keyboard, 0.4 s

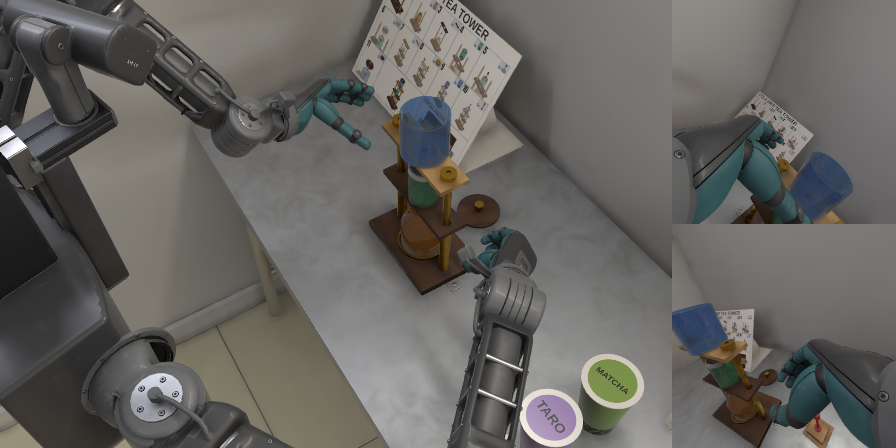R 145 980 707, -44 72 54, 77 -1 64, 33, tips 15 23 124, 23 72 125, 6 72 125, -10 40 66. L -22 857 904, 86 51 -4, -5 1 -100, 96, tips 15 13 123, 21 -105 124, 4 -107 126, -12 -107 122. Base. Camera 2010, -6 78 62, 100 8 0

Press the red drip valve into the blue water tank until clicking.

R> d30 f33 w4 k12 q1 l11 z3 thumb 0 -7 1 index 0 3 1 middle 0 4 1 ring 0 0 2 L> a58 f41 s7 q15 l1
